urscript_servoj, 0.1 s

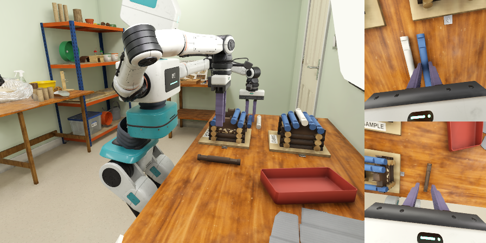R joints 130 48 -112 113 -62 88 -118, 389 -207 159, 0 0 -100, -3 -100 0, 40. L joints 106 53 -112 94 99 -80 -53, 492 308 23, 0 0 -100, -100 3 0, 23. Torso joints 215. Base. Camera 489 -1011 404, -28 92 -29, 96 28 -2
servoj([2.2720, 0.8337, -1.9572, 1.9767, -1.0875, 1.5409, -2.0640]) # right
rq_move(176) # right
servoj([1.8496, 0.9183, -1.9542, 1.6328, 1.7308, -1.4037, -0.9332]) # left
rq_move(209) # left
set_torso([0.215])
set_base([0.000, 0.000, 0.0000])

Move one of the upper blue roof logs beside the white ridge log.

servoj([1.8497, 0.9193, -1.9540, 1.6331, 1.7310, -1.4036, -0.9338]) # left
rq_move(176) # left
set_base([0.000, 0.000, -0.0002])
